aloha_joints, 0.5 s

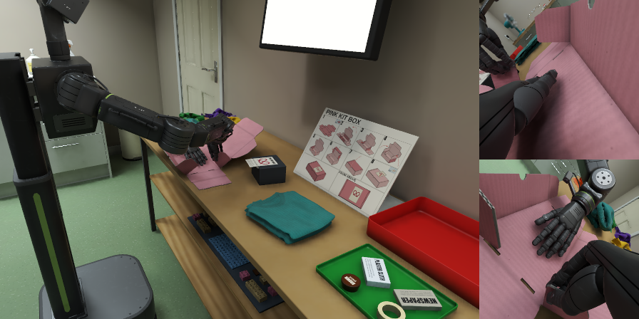R joints 61 36 -74 78 98 -57 -65, 550 -112 818, 12 0 -99, -2 100 0, 0, tips 11 30 104, 18 40 105, 2 40 104, -11 39 101, -23 40 92. L joints 40 26 -59 72 93 -53 -69, 506 42 732, 3 -20 -98, -7 98 -20, 26, tips 47 -87 62, 24 -121 82, 5 -130 84, -13 -121 82, -34 -104 70. Torso joints 704. Base. Camera -7 -1306 1379, 45 80 -40, 87 -49 0
[0.707, 0.461, -1.033, 1.248, 1.625, -0.920, -1.207, 0.32, 0.047, -0.087, 0.062, 0.024, -0.121, 0.082, 0.005, -0.130, 0.084, -0.013, -0.121, 0.082, -0.034, -0.104, 0.070, 1.062, 0.636, -1.297, 1.353, 1.703, -0.997, -1.131, 0.00, 0.011, 0.030, 0.104, 0.018, 0.040, 0.105, 0.002, 0.040, 0.104, -0.011, 0.039, 0.101, -0.023, 0.040, 0.092, 0.704, 0.000, 0.000, 0.000]

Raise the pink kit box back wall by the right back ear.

[0.734, 0.439, -1.081, 1.210, 1.564, -0.936, -1.153, 0.13, 0.046, -0.087, 0.062, 0.021, -0.115, 0.087, 0.008, -0.101, 0.105, -0.015, -0.113, 0.091, -0.034, -0.104, 0.071, 0.940, 0.712, -1.316, 1.503, 1.595, -0.813, -1.228, 0.00, 0.017, 0.062, 0.087, 0.015, 0.024, 0.096, 0.004, 0.033, 0.101, -0.010, 0.036, 0.100, -0.023, 0.038, 0.092, 0.702, 0.000, 0.000, 0.000]
